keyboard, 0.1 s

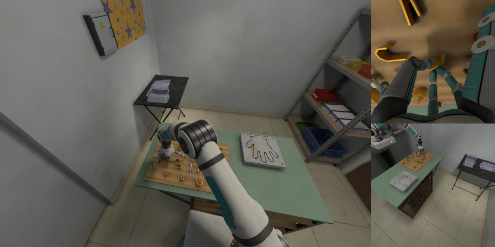R -122 855 522, 0 100 0, -30 0 95, 13, tips 0 -14 146, 113 -37 129, 9 12 147, -8 12 146, -112 -37 130. Base. Head 11 44. Camera 1713, 0 70 72, 100 0 0

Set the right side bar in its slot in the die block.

> x9
